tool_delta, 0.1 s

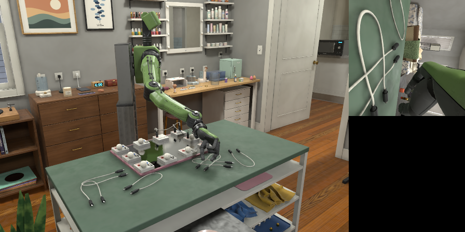R 132 520 1077, -28 54 -79, 93 -4 -36, 12, tips 15 28 124, 15 66 126, 7 43 74, -10 40 66. Base. Camera 1415, -1 29 96, 100 2 0

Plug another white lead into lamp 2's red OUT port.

R507500505500502500501t500500501i500500500m500500500r500500499 B500500500
